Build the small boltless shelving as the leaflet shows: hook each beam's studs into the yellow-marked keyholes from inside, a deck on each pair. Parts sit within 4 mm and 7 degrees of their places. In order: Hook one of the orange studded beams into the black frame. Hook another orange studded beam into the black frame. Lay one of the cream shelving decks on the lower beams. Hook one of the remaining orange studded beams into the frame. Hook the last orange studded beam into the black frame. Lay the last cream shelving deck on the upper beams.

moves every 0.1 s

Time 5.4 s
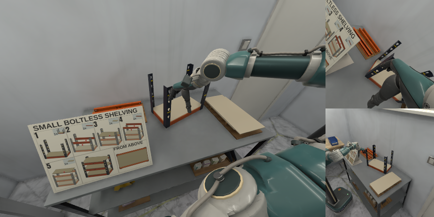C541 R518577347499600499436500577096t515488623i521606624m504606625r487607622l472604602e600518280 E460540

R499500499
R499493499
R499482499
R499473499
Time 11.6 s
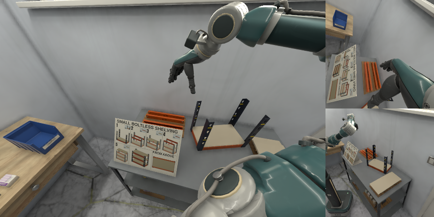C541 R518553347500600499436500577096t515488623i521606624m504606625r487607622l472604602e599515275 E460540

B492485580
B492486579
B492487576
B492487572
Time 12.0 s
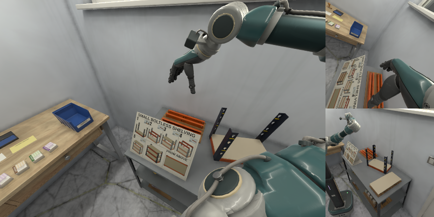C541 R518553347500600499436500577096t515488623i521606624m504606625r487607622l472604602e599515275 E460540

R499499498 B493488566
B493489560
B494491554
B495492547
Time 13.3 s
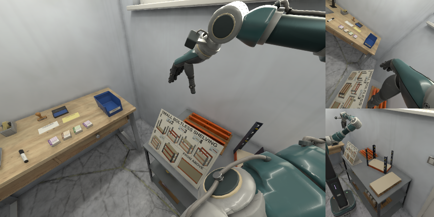C541 R518553347500600499436500577096t515488623i521606624m504606625r487607622l472604602e599515278 E460540

E482503
E453508
E418514
E390518
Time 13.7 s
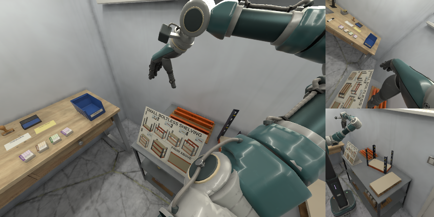C543 R492553348500600499421500561096t515488623i521606624m504606625r487607622l472604602e585514299 E447542

E377521
E382520
E404516
E439510
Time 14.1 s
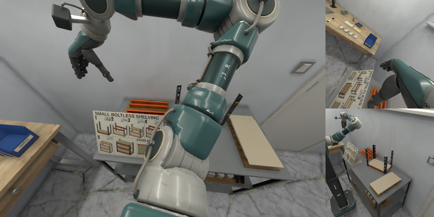C547 R437551331500600499402500518096t515488623i521606624m504606625r487607622l472604602e543513331 E420546

hold
hold
hold
hold
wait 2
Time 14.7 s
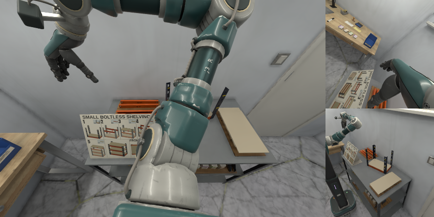C548 R431551327500600499401500511096t515488623i521606624m504606625r487607622l472604602e536512333 E416547

R495498509503502505500t500502501i500498501m500498500r500498500l500499501
R490497520507504511500t500507501i500493501m500492500r500492500l500495503
R487496529510505516500t500511501i500489501m500488500r500488500l500492504
R485495535512505519500t500512500i500487500m500488500r500488500l501492504
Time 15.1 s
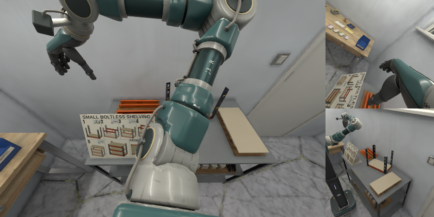C548 R426550335486599508402485515088t515495624i521598626m504599625r488599622l472600605e539514333 E416547

R483494541515505522500t500512500i500489500m500488500r500488500l501492504
R482494544519504524500t500512500i500489500m500488500r500488500l500492503
R484495542521501523500t500514500i500488500m500488500r500488500l500491502e508520507
R486497539521498521500t500513500i500488500m500488500r500488500l500489501e505547522
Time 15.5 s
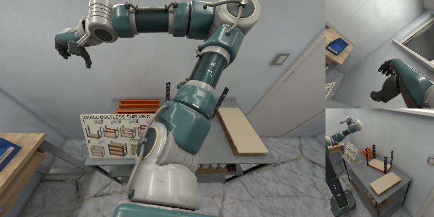C548 R417546355456584533414450511058t515510624i521583626m504583625r488583622l472589609e543519334 E416547

R487501535522494519500t500511500i500488500m500488500r500488500l500488500
R488505530524491516500t500509500i500493500m500489500r500490500l500489500
R490512522525487512500t500503500i500495500m500495500r500495500l500495500
R491520516526484507500t500502500i500496500m500497500r500497500l500495500
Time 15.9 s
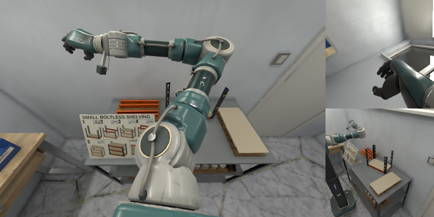C548 R411547369432555548430432480034t515522624i521572625m504570625r488571622l472575609e543542342 E416547

R493529512525482501500i500499500l500496500
R495535508523481496500t501509498i500495499m500496499
R499542506521480491500t500502500i500499500m500499500
R502548504519479487500t500506499i500496499m500498499
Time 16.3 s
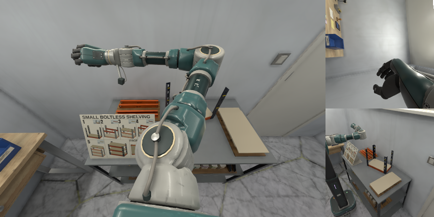C548 R409562373421542544439449439026t516527623i521567625m504568625r488570622l472571609e540545345 E416547

R505551502517480483500t499498501i500501500m500501500
R508551502515482480500
R512551503513484478500
R515553505511485476500e476495507
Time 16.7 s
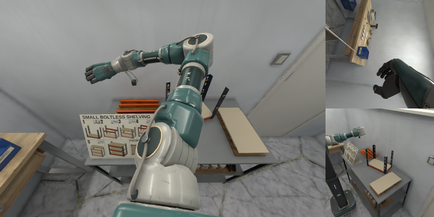C548 R412585375423555533450482415028t515525624i521568625m504568625r488569622l472571609e531538347 E416547

R519552507510486474500
R522551509510488472500
R525547510510490472500
R527543511509491472500
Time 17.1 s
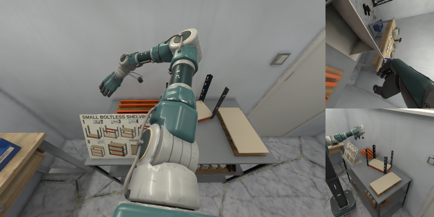C548 R422609379444577530467513407028t515525624i521568625m504569625r488569622l472571609e520536350 E416547

R530539513509492471500
R532538515510494470500
R532536516509495471500
R529535515508497474500
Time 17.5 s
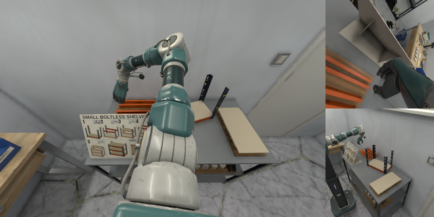C548 R437627386478590538487536407028t515525624i521568625m504569625r488569622l472571609e511541352 E416547

R524538511507498479500
R518543507506498484500
R512547504504499490500
R506548501
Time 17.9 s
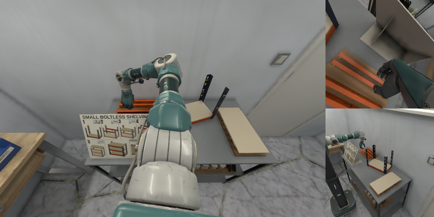C548 R446646391499589545500545411028t515525624i521568625m504569625r488569622l472571609e507560354 E416547

R502542498501499499500e493539497
R500533497
R499522498
R501515498
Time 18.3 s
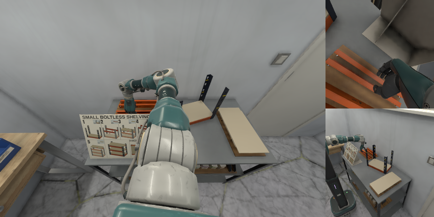C548 R446661391500589545501545411028t515525624i521568625m504569625r488569622l472571609e505572353 E416547

R501507498
R501502499
hold
hold
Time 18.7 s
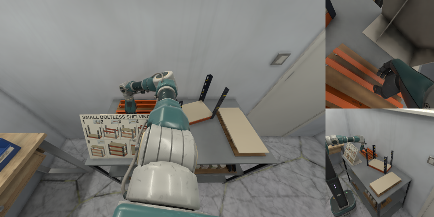C548 R446663391500589545501545411028t515525624i521568625m504569625r488569622l472571609e504574352 E416547

R501499498
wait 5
R502498499
hold
hold
R500507498500501500500
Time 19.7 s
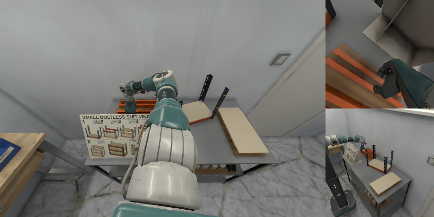C548 R446663391500589545501545411028t515525624i521568625m504569625r488569622l472571609e505574352 E416547

R498515497
R498519496
R499518498
R500517498
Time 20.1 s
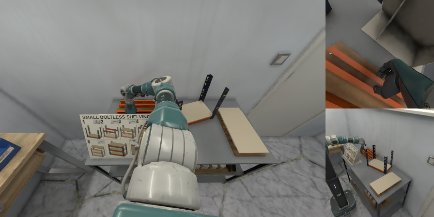C548 R445671391500589545500545411028t515525624i521568625m504569625r488569622l472571609e502580351 E416547

R501514498t500503500i500499500m500498500r500497500l500497500
R501507499t500505500i500496500m500496500r500495500l500495500
R501502499t500505500r500495500l500495500
R501501500t500505500i500496500m500496500r500495500l500495500
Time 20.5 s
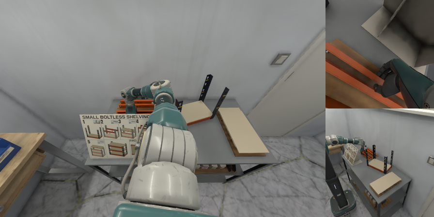C548 R445675391500589545500545411021t515529624i521565625m504565625r488565622l472567609e501584350 E416547

Rt500504500i500496500m500496500r500495500l500494500
R501501499499500500500t500504500i500496500m500496500r500495500l500494500
R501501499t500504500i500496500m500496500r500495500l500494500
R501502499t500500499i500496500m500496500r500495500l500494500
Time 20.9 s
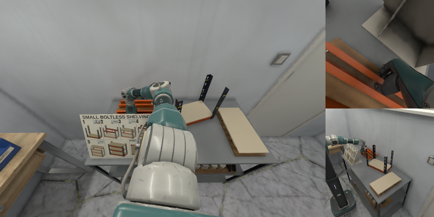C548 R445676391500590544500544410013t515533625i521560625m504561625r488559622l472560609e500585349 E416547

R501501500t500500499i500496500m500496500r500495500l500494500
R501500500i500496500m500496500r500494500l501500500
R501500500t500501500i500496500m500496500r500495500
R502500499499501500500t500500501i500496500m500496500
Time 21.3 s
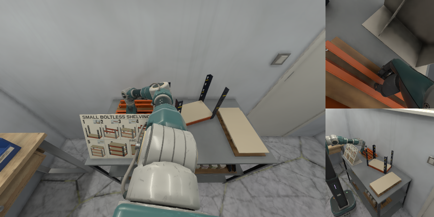C548 R445677392500590544500544410009t515532624i521556625m504556625r487552622l473558610e499586349 E416547

R502499498499500500500i500495500m500496500
R501493498500496500500t501507498i500498499m500499499l500499499
R501486498500494500500t502521493i499491496m500495498l500498499
R502477498500495500500t503532487i499485493m500493497r500496500
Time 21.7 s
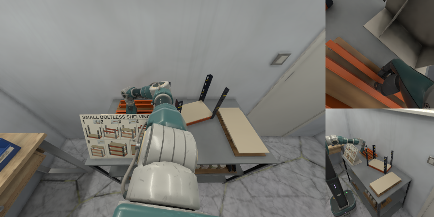C548 R445674392499590543504543410003t516535624i521553625m504553624r487551622l473558609e500584349 E416547

R502472499t503532485i498481491m501491496r501494497
R501472499t503531486r501493497
R501478498
R501487498i496483492m500491495r501496498
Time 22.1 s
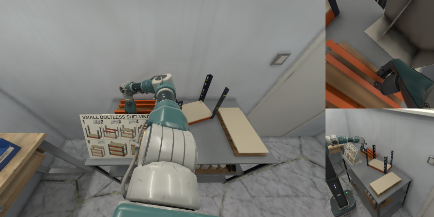C548 R445664392497590544506544410002t517535624i524551624m505552625r487549622l473557609e503576352 E416547

Rt502532485r501496498
hold
hold
R501486498502499500500
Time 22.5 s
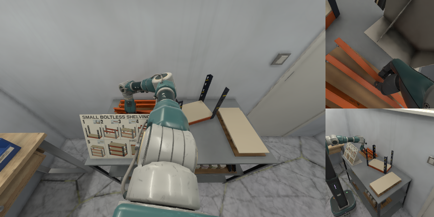C548 R445663392498590543506543410001t516536624i518552625m503551624r488547621l473557609e503576352 E416547

R502472498503499500500
R502458498504500501500t501531486r500498499
R502450497504501501500
R501443498505500501500
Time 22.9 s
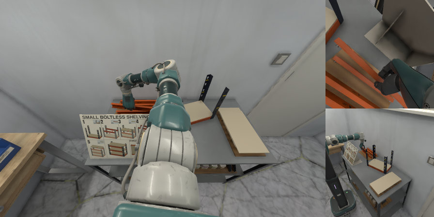C548 R445647391497587548506548413001t516536624i518552625m503551624r488548621l473557609e507560354 E416547

R501440498505500500500
R501440498505500500500
R501442498505500501500
R502442498505500501500
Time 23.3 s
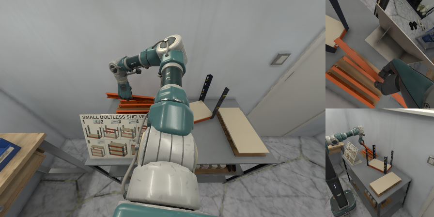C548 R445622391496583555506555417001t516536624i518552625m503551624r487548621l473557609e510539352 E416547

R505442498505500500500t500531485i501481491
R511446498505500500500
R518454499504499501500
R532468501503498500500i499482492
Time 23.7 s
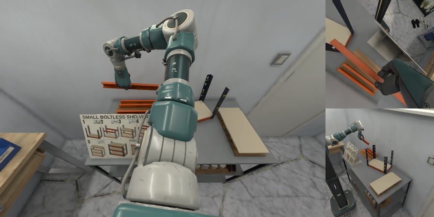C548 R449599392495579561506561421001t515536624i521552625m504552624r487548621l473557609e517524346 E416547

R544480503502497500500
R554490505501496500500
R559495505500495500500
R560498504500495500500i498484492
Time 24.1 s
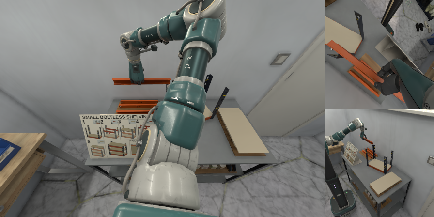C548 R470594394491578562511563423002t515535624i522552625m504551624r487548621l473557609e531515337 E416547

R558499504500496500500
R559499504500496499500
R561499504500495499500i502482492e531503482
R562499505500495500500e531507482
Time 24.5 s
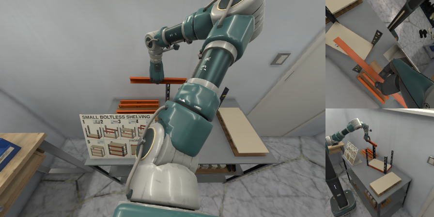C548 R496594397486578562517563424001t514536624i518552624m503551624r487548621l473557609e546513327 E416547

R562499505500495500500e528508483
R561499504500495499500e524508484
R561499504500495499500e522510486
R560499505500496499500t501531486i499483492e520512488
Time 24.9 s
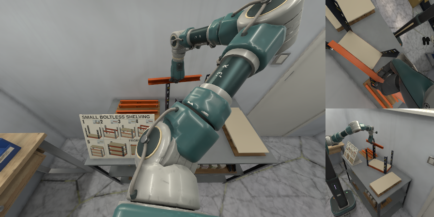C548 R523594400481578560523563426001t514535624i521552625m504552624r487548621l473557609e558516319 E416547

R559500505500496500500
R553503504499496500500
R546506503499496499500
R535515503499497498500i501482492
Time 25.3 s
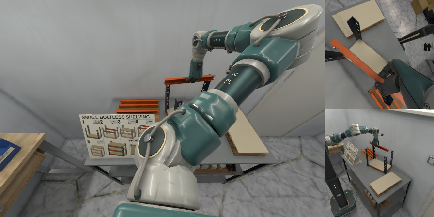C548 R546596402477578558527562427001t514535624i518552625m503552624r487548621l473557609e564522314 E416547

R526525502498498498500
R515535501497499498500
R506542500496499498500i497485493
R500546499495500498500
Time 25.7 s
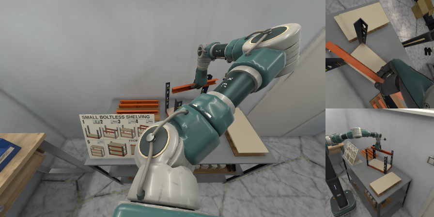C548 R555611404477581554530558425002t514534624i524550625m504551624r487549621l473557609e565529319 E416547

R499547499495500498500t502532485i496487494e494529520
R499547499496500498500
R499545499496500498500
R499539499496500498500
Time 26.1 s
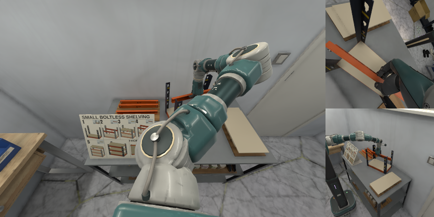C548 R555632404479585548532552421002t514534624i524551625m504552624r487549621l473557609e562541326 E416547

R498532499497500498500
R498523498498500499500t503532485i496486493
R499515498498500499500
R499507498
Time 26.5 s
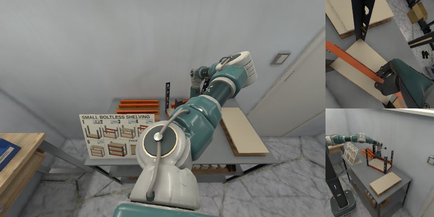C548 R555644403480587544533548419002t515534624i526550624m504551624r487549621l473557609e559548331 E416547

R499502498
hold
hold
hold
Rt503533485i493486493r501496498l501499500
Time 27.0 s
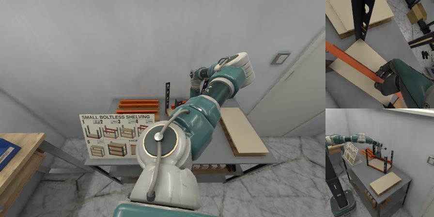C548 R555644403481588544533548419002t515534624i526549624m504551624r487549622l473557609e559548331 E416547

R498498499
R497498499
R496499498
R497499498
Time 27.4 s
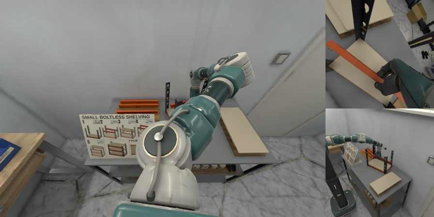C548 R554645403481588544533548419002t515535624i523551624m504551624r487549621l473557609e559548331 E416547

hold
hold
R494497504504499500500
R489496509507498500500
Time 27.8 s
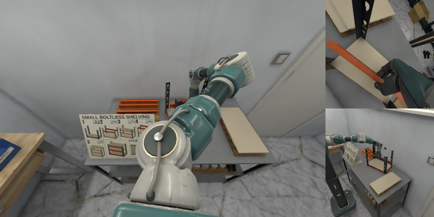C548 R553644405480586547533551421002t515535624i523551624m504551624r488549621l473557609e559548331 E416547

R487495510508497500500
R488496511508497500500
R491497511
R494498511502500500500
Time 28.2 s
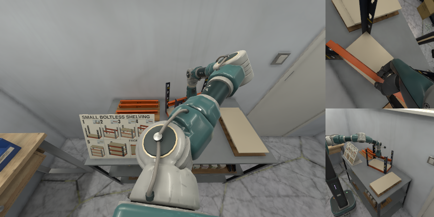C548 R549643411478582554535558426002t515535624i523551624m504551624r488549621l473557609e558547332 E416547

R497498510t504532485i497484492l500499500e494514508
R500498509501501500500e494513508
R499498508501503500500
R496498508500505500500i500485493m501491496
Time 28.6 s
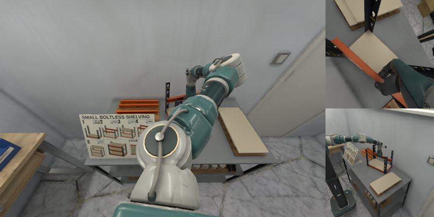C548 R548643415480581555533558426001t515535624i519552624m503551624r488548621l473556609e556550334 E416547

R494499506500504499500
R494499505
hold
R497498499i498483493
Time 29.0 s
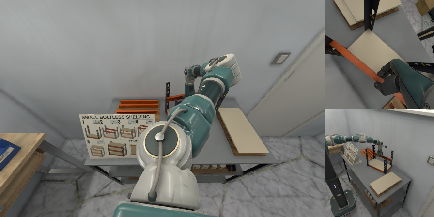C548 R547643418482581555532558425001t515535624i521552625m503551624r488548621l473556609e553551336 E416547

hold
hold
Ri498482491l500499500
hold
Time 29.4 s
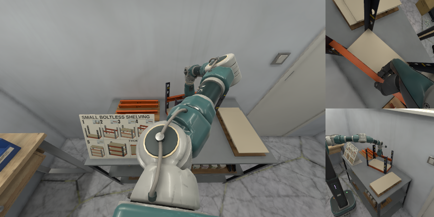C548 R547643418482581555532558425001t515535624i520552625m503551624r488548621l473556609e553551336 E416547

hold
R496498501500500498500i500484493
R495498504500499497500
R495499505500499497500
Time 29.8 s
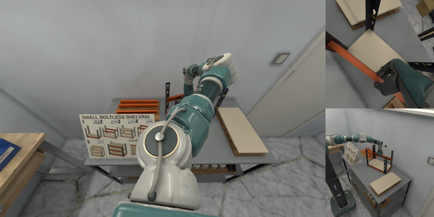C548 R546643419483582555534557425002t517534624i525551625m503551624r488548621l473555609e551551338 E416547

R498499503i495482491r500498499
R498499501501500499500
R498500502t500532485i495481490m502491495l500499500
R498501502t501531486i498483492r501497499
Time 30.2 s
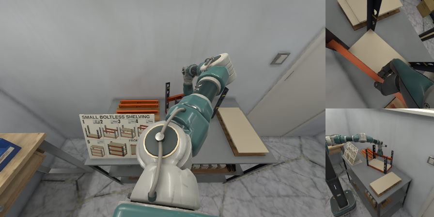C548 R546643421484582555535557426001t516535624i520551625m504552624r487548621l473555609e550552339 E416547

R497501502
R497503502i499484493m500491496l501498499
R498505502
R498507502t501531486i498483491l502498499
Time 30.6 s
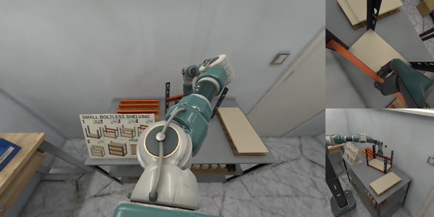C548 R546645421484582555535557425002t516535624i524552625m505552624r488548621l473555609e549553340 E416547

R497507501i495481490m500491495
R497506500
R498504498i499484493l501499500
R499502497
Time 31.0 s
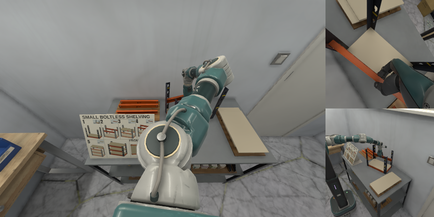C548 R547647421484582556535557426001t516535624i520551624m505551624r488547621l474555609e549554340 E416547

R499501496
R498501496
R498501496i501486493
hold
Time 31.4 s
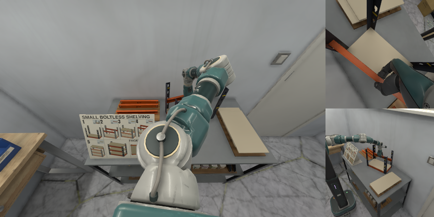C548 R547647420484582556535557426001t516535624i521551624m505551624r488547621l474555609e550553339 E416547

hold
Ri497485493m499492497l501499499
hold
hold
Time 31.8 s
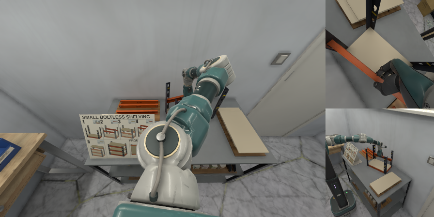C548 R546647420484582556534557426001t517534624i526550624m504550624r488546621l474554608e550553339 E416547

Ri494483492m501493496l501500500
Rt499525490i493484492m501495497r500499500
R498500497t499509498i498496498m500498499r500499500l500500499
R495499496t501499500i504500500m499500500r500501500l499500500
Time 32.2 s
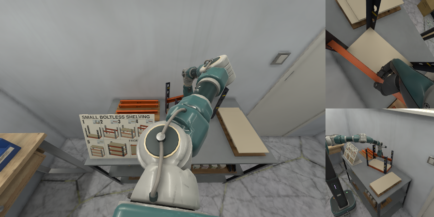C548 R546647419484582556535557426002t517533625i523550624m504549623r488546621l474554608e550553339 E416547

R495498496500500500500t501499500i504502500m500502500l500501500
Rt500499499i502502500m500503500r500503500l500503501
R499498496t500498499i501502499m500503500r500503500l501503500
Rt499496500i501507500m500509501r500510500l500507500
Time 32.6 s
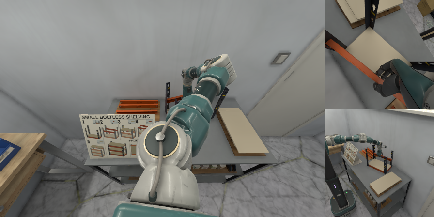C548 R545647419484582556534557426008t518530624i527554624m504553623r488550621l474557608e550552339 E416547

R500498497t498491500i499515500m500513501r500515501l500508500
R499498497t497489500i498516501m500516501r500519501l499512501
Rt498494500i496511501m500511501l499510501
R498498498t499500500i497504501r500508500l499508500
